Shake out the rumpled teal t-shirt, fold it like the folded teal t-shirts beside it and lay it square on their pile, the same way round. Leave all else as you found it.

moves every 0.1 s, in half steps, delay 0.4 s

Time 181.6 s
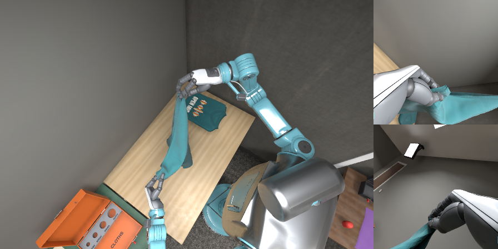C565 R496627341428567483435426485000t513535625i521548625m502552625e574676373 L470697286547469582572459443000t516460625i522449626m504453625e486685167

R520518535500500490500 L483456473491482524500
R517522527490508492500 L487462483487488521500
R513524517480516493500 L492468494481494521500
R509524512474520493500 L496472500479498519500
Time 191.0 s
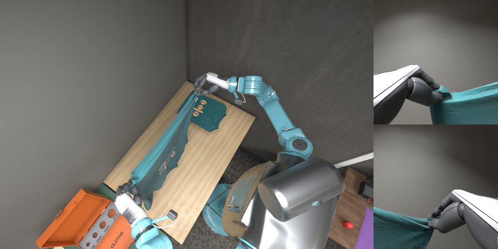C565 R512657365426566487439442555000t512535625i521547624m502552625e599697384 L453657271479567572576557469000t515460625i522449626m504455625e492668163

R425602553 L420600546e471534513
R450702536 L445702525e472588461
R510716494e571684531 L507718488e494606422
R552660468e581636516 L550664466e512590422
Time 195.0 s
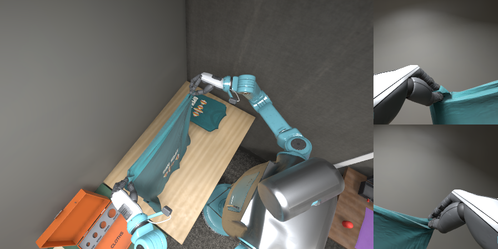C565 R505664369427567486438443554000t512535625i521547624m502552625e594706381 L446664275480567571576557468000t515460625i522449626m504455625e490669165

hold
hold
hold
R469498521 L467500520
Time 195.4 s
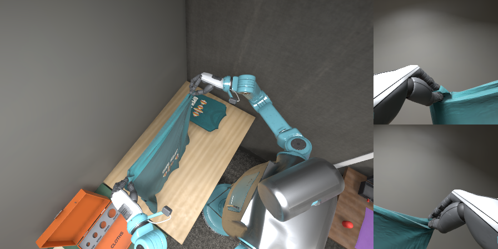C565 R505664369427567486438443554000t512535625i521547624m502552625e594706381 L446664275480567571576557468000t515460625i522449626m504455625e490669165

R436500543 L434500541
R417502552 L417502552
R417502552 L415502552
R422498550 L420498548e477476565
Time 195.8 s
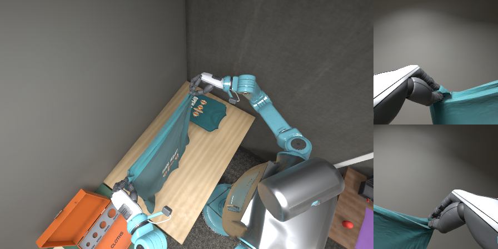C565 R505664369427567486438443554000t512535625i521547624m502552625e594706381 L446664275480567571576557468000t515460625i522449626m504455625e490669165

R424498551 L424498547e479476569
R422498550 L422498548e478482577
R422500550 L420500548e478492581
R434508543 L432506541e481504571
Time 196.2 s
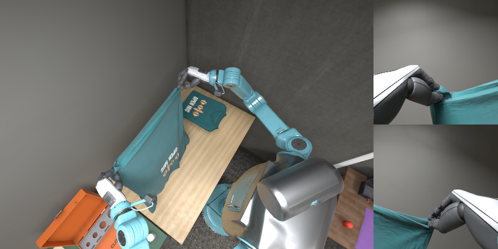C565 R489664379428567486437444554000t512535625i521547624m502552625e585703378 L431664285480567571576556468000t515460625i522449626m504455625e484665177

R448514534 L446512532e485512557
R457516528 L455514526e486518553
R457514528 L455514526e488522553
R455516528 L453516528500500502500
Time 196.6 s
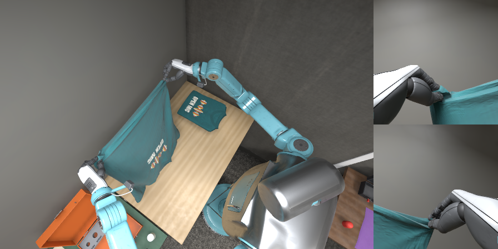C565 R473664389428567486437444554000t512535625i521547624m502552625e574697373 L414664295480568571576556468000t515460625i522449626m504455625e480661193

R455516530 L453518528
R459516530 L457516526
R463514526 L461514524
R471518519 L469520517
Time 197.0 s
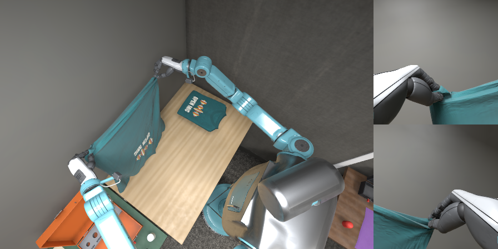C565 R462667396427567486437444554000t512535625i521547624m502552625e567692369 L404667302480567571576557468000t515460625i522449626m504455625e476665205

R484522509 L482526509
R490526508 L488526503
R494524504 L490524504
R496512502 L492516502
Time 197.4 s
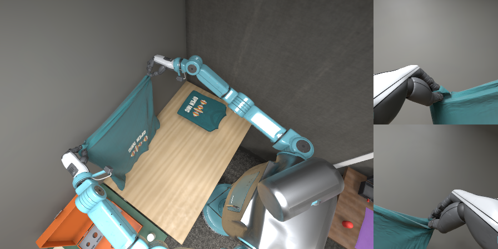C565 R453671402427567486437444554000t512535625i521547624m502552625e560681361 L395671308480567571576557467000t515460625i522449626m504455625e475671220

hold
L500500500
hold
hold
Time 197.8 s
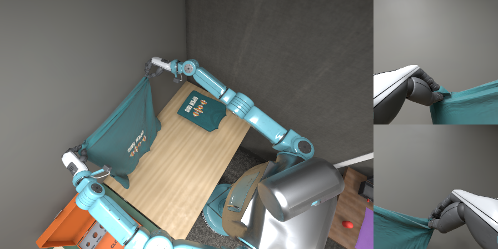C565 R450676403427567486438443554000t512535625i521547624m502552625e557675357 L391676310480567571576557468000t515460625i522449626m504455625e475675225

hold
hold
hold
R502500500
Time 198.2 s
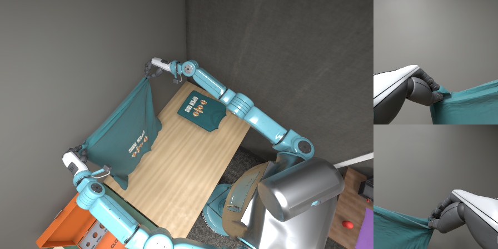C565 R450677403427567487438443554000t512535625i521547624m502552625e557675356 L391677310480567571576557468000t515460625i522449626m504455625e475676226

hold
hold
R502518502 L502516498
R504536500 L504534496
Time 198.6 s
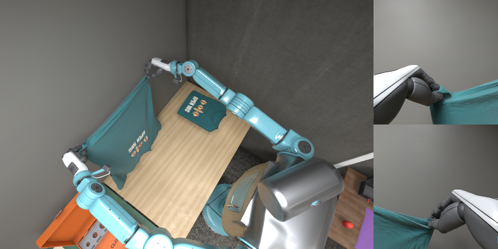C565 R450677403427567487438443554000t512535625i521547624m502552625e557675356 L391677310480567571576557468000t515460625i522449626m504455625e475676226

R504548498 L506546496
R504546496 L506544494
R506544498 L506542492
R508544496502500500500 L506542494e497510480
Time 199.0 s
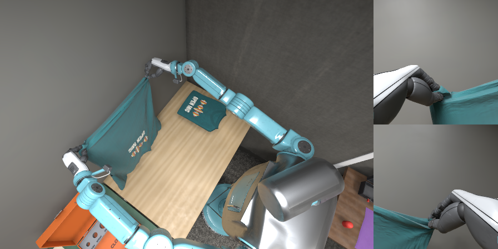C565 R450678403427567486438443554000t512535625i521547624m502552625e557678358 L391678310480567571576557468000t515460625i522449626m504455625e475676225

R510546496e525550515 L508544494
R512548493 L512544493
R516546493 L515546489
R516546491 L515546489
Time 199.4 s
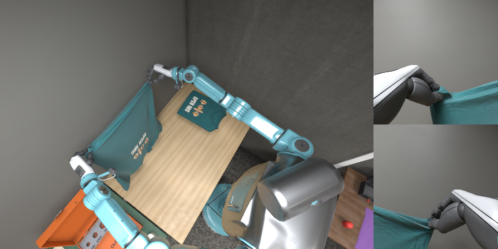C565 R451688403427567487438443554000t512535625i521547624m502552625e560692362 L392688309480567571576557468000t515460625i522449626m504455625e473680219

R514546491 L514546491
R516546491 L518546491
R523544489500498498500 L525542487498502500500
R529542483500498496500 L529540481494502500500
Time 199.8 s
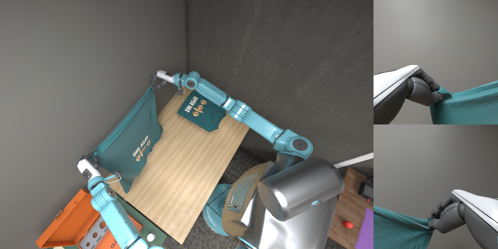C565 R453698401427567487438443554000t512535625i521547624m502552625e565703365 L395698308480567571576557468000t515460625i522449626m504455625e472681214

R533542482502498494500 L531544475492500500500
R535548478502498492500 L535550474490502498500e505478482
R539552476502496492500 L539556474490502498500e501496472
R541556474504496490500 L539558472490502500500e499502472
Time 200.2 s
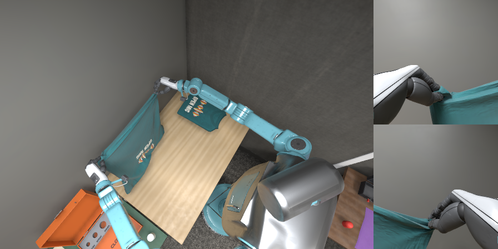C565 R457707399427568487437443553000t512535625i521547624m502552625e570713366 L399707306480567572575557467000t515460625i522449626m504455625e473676211

R541554474504498490500 L541554474490504500500e499506470
R541554474502498492500 L541554474490504500500e499510470
R541556476502496492500 L543556474490504498500e499514470
R541556476502496490500 L541556474490504498500e499518470
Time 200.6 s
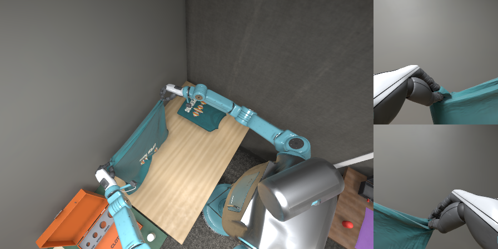C565 R464718394431571487434445552000t512535625i521547624m502552625e578722368 L406718300482571568576554463000t515460625i522449626m504455625e475670208

R541556476502496490500 L541556476490504500500e499518474
R541556474502496490500 L541556476490504500500e499522474
R541556474502498490500 L541556474490504500500e499522478
R541556476502498490500 L541554474492504500500e501522474
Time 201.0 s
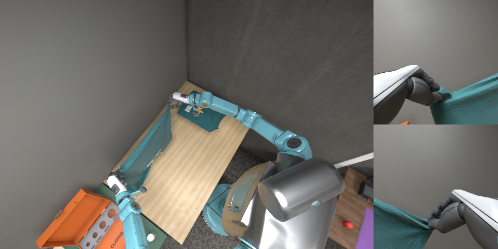C565 R473730389436575488430448549000t512535625i521547624m502551625e588730368 L415730295483576563575551459000t515460625i522449626m504455625e475671202

R535546480502498492500 L535546478492502500500e501518480
R519526489502498496500 L519524489e500510490
Le500502498
hold
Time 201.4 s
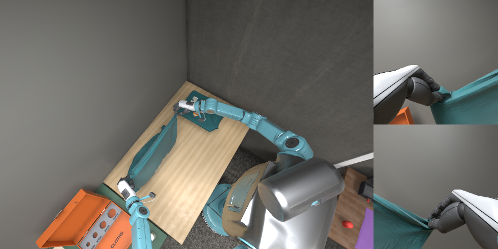C565 R483743382442580488425453547000t513535625i521547624m502551625e600738366 L425743288485580558575547453000t515460625i522449626m504455625e475677195

L498500500500502500500
hold
hold
R504504500 L502502498
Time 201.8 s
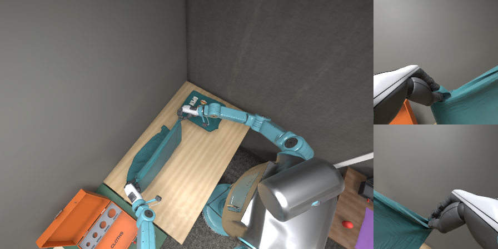C565 R487748380443582488424454545000t513535625i521547624m502551625e602739365 L429748286486582556575546452000t515460625i522449626m504455625e475678194

R518522491502498496500 L517522489496502500500e500510492
R533542482502498492500 L533544480492502500500e501524484
R539554474502498492500 L539554474492502500500e501532480
R541556474502498492500 L541556474492504498500i496530483e503530480
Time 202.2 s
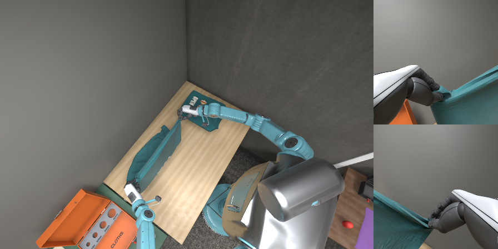C565 R487748380444582488424454545000t513535625i521547624m502551625e602739366 L429748286486582556574546451000t515460625i522449626m504455625e475678194

R541556474504496490500 L541554474490504500500e505534476
R543558474502496490500 L541556474490502500500e505536478
R545556472500498492500m503486492 L545556472492502498500e507538476
R549556470498498494500 L550556468494502496500e511540468
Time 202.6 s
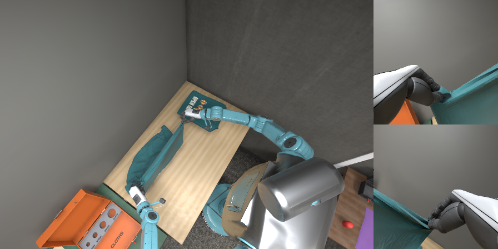C565 R493756377447584489421456544000t513535625i521547624m502551625e608741364 L434756283487584553574544449000t515460625i522449626m504455625e475682191

R551554470498498494500 L550554466496502496500e513542469
R551554470498498494500m500485492 L550554466496502496500e513538473
R549556470498498494500 L550556468496504496500e513536477
R550554468496498496500 L549554470496504496500e515540479
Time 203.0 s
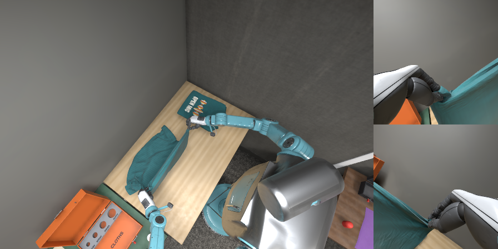C565 R502768371452587489418461542000t513535625i521547624m503551625e617745361 L444768277489587548574539445000t515460625i522449626m504455625e476690186

R550554468496498494500 L550554468496502494500
R550554468498498494500 L552554466496502494500e517536481
R549554470498498494500 L550552468496502496500e519538481
R551554470496498494500 L548554468496502496500e515532487
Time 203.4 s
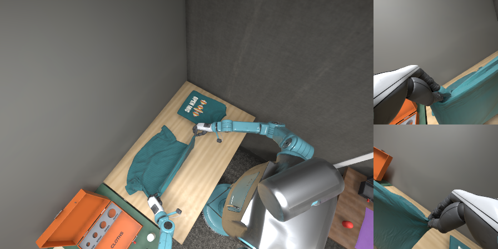C565 R513780364456589487416465541000t513535625i521547624m505551625e627747357 L454779270493589545574535443000t515460625i522449626m504455625e479698180

R551554470496498494500 L550554468496502496500
R549554470498498494500 L550554468496502496500
R549554470498498494500 L550554468496502494500e516532491
R550554468496498496500 L548554468496502494500e518534491
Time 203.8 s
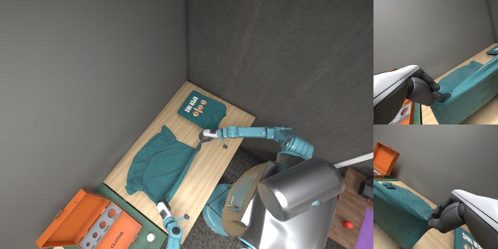C565 R523791357460590484414469541000t513535625i521547624m505551625e636748352 L465791264497590543574531441000t515460625i522448626m504455625e482706176

R550554468496498496500 L550554466496502496500
R549554470498498494500 L550554468496502496500
R549554470498498494500 L550554468496502496500
R545550472496498494500 L545550470496502496500
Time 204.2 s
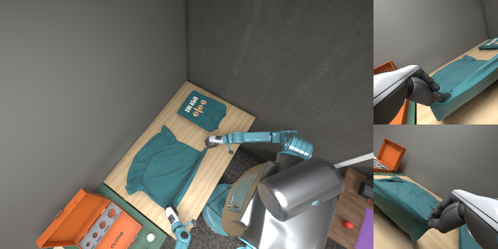C565 R534803351464591482413473540000t513535625i521547624m505551625e644749347 L476802257501591541575527439000t515460625i522448626m504455625e485712175

R529532481 L529532479
hold
hold
hold
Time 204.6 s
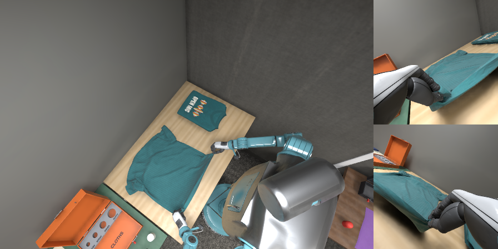C565 R545815344467592480411477540000t513535625i521547624m505551625e649749341 L487814250504592539575523438000t515460625i522448626m504455625e488719174

hold
hold
hold
hold
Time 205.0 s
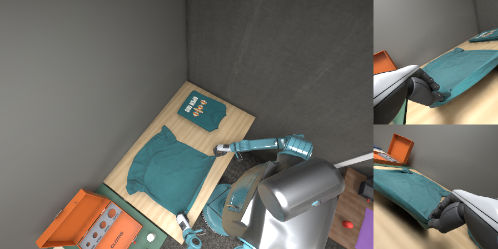C565 R549819342469592478411479540000t513535625i521547624m505551625e651749340 L491818248505592538575522437000t515460625i522448626m504455625e489722175

hold
R512516495 L510516492
R523532487 L521532485
R529540481 L529540483
R529540483 L527538483
R527540485 L527538483
R527538485 L525538483
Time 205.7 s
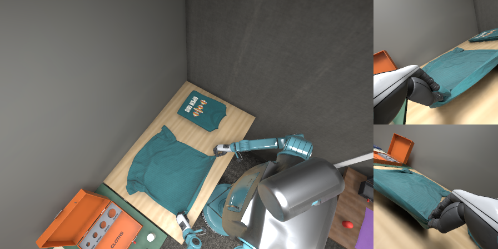C565 R549820341469592478411479540000t513535625i521547624m505551625e651749339 L491819247505592538575521437000t515460625i522448626m504455625e490723175

R525530485 L523532483e507522512
R521522487 L521522485
R519520489 L519518487
R521520489 L521520487e516514497
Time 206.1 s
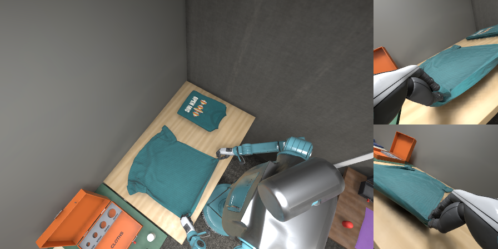C565 R555828338468592478411479540000t513535625i521547624m505551625e652750335 L497828244505592538575522437000t515460625i522448626m504455625e493729177

R521518487 L521520487e520516491
R519518489 L519518487e518514493
R512512495 L510510492
R504504498
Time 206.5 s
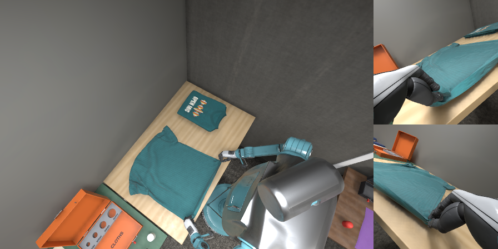C565 R560834335469592478411479540000t513535625i521547624m505551625e653751332 L502833241505592538575521437000t515460625i522448626m504455625e495733179

hold
hold
L500500498
hold
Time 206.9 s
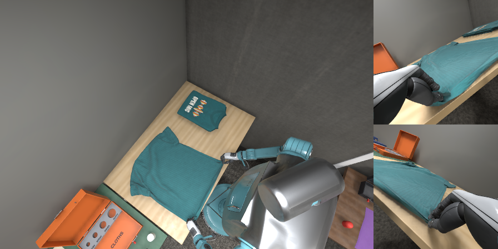C565 R564837332468592478411479540000t513535625i521547624m505551625e654751330 L506837239505592538575522437000t515460625i522448626m504455625e498736178

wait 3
R510500494 L510500492
R521500489 L519500487
R525500485 L523500485
R521498485500498500500 L521498487500502500500
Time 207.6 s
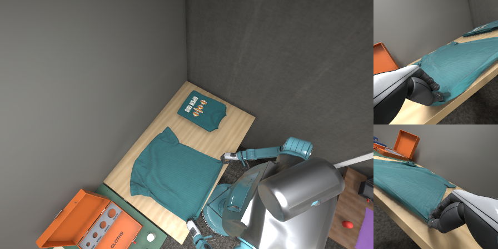C565 R564837332469592478411479540000t513535625i521547624m505551625e654751329 L505837239506592538575521437000t515460625i522448626m504455625e498736178

R507490488504488498500 L514494495496512502500
R494482490506478496500 L506488504494522504500
R486478489506474494500 L501484512492526504500
R484476489506472494500 L501482514492528504500
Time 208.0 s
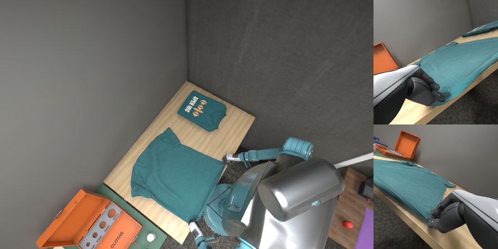C565 R568837330469592478411479539000t513535625i521547624m505551625e656750328 L509837236506592538575521437000t515460625i522448626m504455625e499737177

R486476489506472496500 L501482512494528504500
R488476489506472496500 L501482512494528504500e490480490
R489476487508472496500 L501484514494528504500
R487476485508472494500 L503484514494528506500
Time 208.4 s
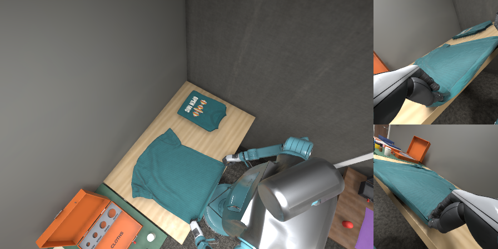C565 R566834327475594478405480525000t513535625i521547624m505551625e657748334 L511834237509594533564520425000t515460625i522448626m504455625e497734176

R481478479506472494500 L505486518494528506500
R475482475508470496500 L507488522492530506500
R473484471508468496500 L509490524492530506500
R471484469508470496500 L511490527494530506500
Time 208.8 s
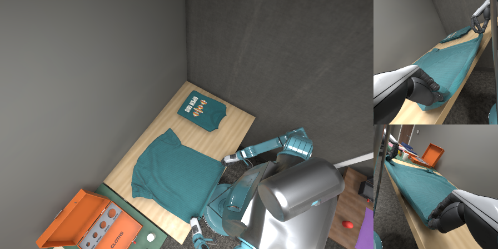C565 R564829325482596479402482503000t513536625i521547624m505551625e653744346 L511831240512596526546518413000t515460625i522448626m504455625e495729174

R471482469508470496500 L511490527494530508500
R473482469508470496500 L511490527494530508500
R473484469510470496500 L511492525492530508500e481492529
R473486469508470496500 L511494527492530506500
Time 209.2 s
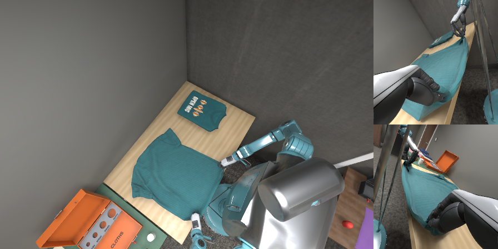C565 R559825319489598482403486481000t513535625i521547624m505551625e644741356 L513828244512598518525514404000t515460625i522448626m504455625e491727177

R473496471508472496500 L511498525494528506500
R473508475508474498500 L509504522496526508500
R475516473508476498500 L509508522496524508500
R475516473508476498500 L509510522496524506500
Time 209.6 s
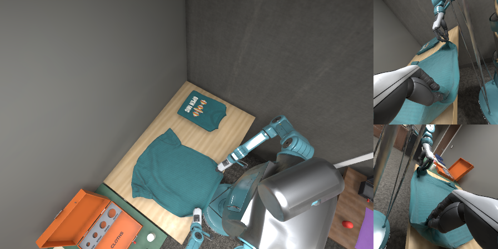C565 R554822313495599488409490459000t513535625i521547624m505551625e632741362 L515827249510599510503510401000t515460625i522448626m504455625e487725182

R475514473508476498500 L507510522496524506500
R475514473508476498500 L507510522496522508500
R475516473508476498500 L509508522496522508500
R475516475508478500500e436500491 L509510520494522508500
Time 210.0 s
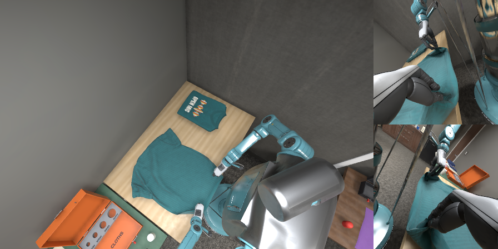C565 R549823307499600493419495442000t513536625i521547624m505551625e620742364 L517828254506600505483506402000t515460625i522449626m504455625e483724192

R479522479506482498500e441500487 L507514520494520506500
R483528481506486496500 L507520518494516504500
R485532483506486494500 L507522516492512504500
R485532483506486494500 L507522514492512504500
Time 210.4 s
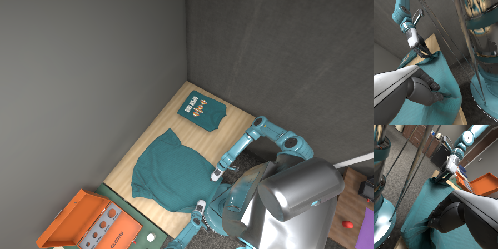C565 R543827302500600499430500428000t513536625i521547624m505551625e607743362 L519830259501600501467501406000t515460624i522449626m504455625e480723204

R485532483506488496500 L505522516494512504500
R487530483506490496500 L505520514494512504500e511508533
R490518490 L504512510496508502500e507508518
R496506496500496498500 Le504502508
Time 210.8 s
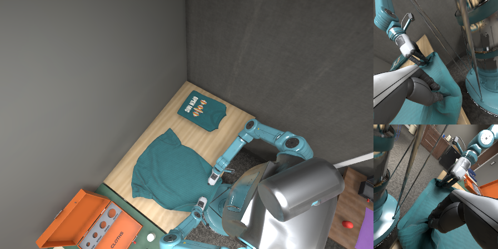C565 R540833298503600504439505421000t513536625i521547624m505551625e595744359 L520834262498600496456495410000t515460624i522449626m504455625e481724217

R500500500500498500500
R500500500 L500500500
hold
hold
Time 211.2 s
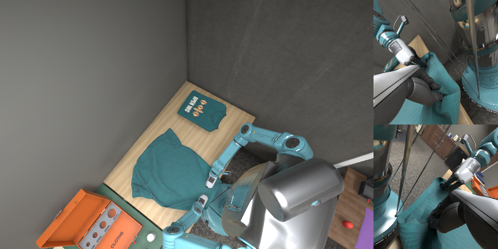C565 R537838295505600508444509418000t513536625i521546624m505551625e588745353 L521837264496600492450491414000t515460624i522449626m504454625e483725224

hold
hold
hold
hold
R502502500
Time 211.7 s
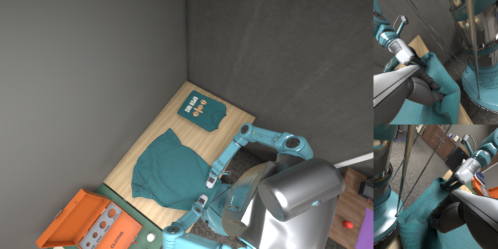C565 R537838295504600508444509417000t513536625i521546624m505551625e587745353 L521837264496600492450491414000t515460624i522449626m504454625e483725224

R512502495 L506502496
R523502489 L514502495
R529502485 L518502493e502508496
R527502487 L516502493e502508492
R516502493 L508502494
hold
R500500498
